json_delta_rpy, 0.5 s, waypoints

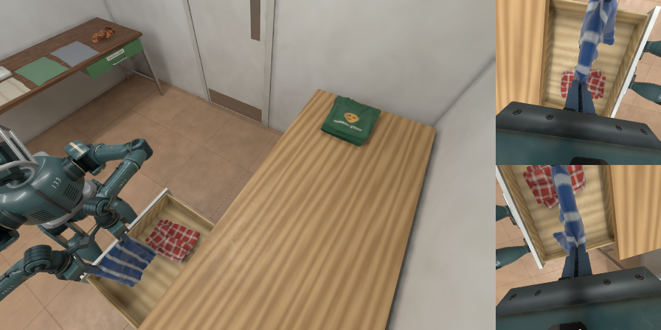R 483 -71 1016, 17 14 -98, 99 0 17, 3. L 486 68 1016, 17 -14 -98, -99 0 -17, 4. Base. Camera 1070 136 1902, -35 46 -82, 82 56 -4

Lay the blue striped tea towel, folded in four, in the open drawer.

{"right": {"position": {"x": -61.1, "y": -51.3, "z": -44.5}, "rotation": {"roll": 0.0, "pitch": 6.9, "yaw": 0.2}, "grip": 0.02}, "left": {"position": {"x": -61.3, "y": -51.9, "z": -44.5}, "rotation": {"roll": 0.2, "pitch": 6.6, "yaw": 0.2}, "grip": 0.01}, "base": {"forward": 0.2, "left": -0.1, "turn_left": 0.0}}
